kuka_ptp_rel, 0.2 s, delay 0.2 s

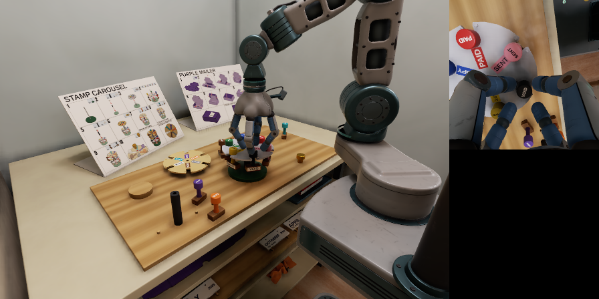R joints 36 -74 -2 128 -1 55 -86, 409 75 142, -2 0 -100, -57 82 1, 39, tips 0 -28 157, 29 0 158, 0 29 158, -29 0 157. Torso joints 586. Base. Camera -85 543 452, 73 -53 -43, -60 -80 -2

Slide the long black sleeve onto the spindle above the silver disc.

PTP_REL {A1 -6.66, A2 -0.91, A3 0.85, A4 -3.11, A5 0.71, A6 2.18, A7 13.83}
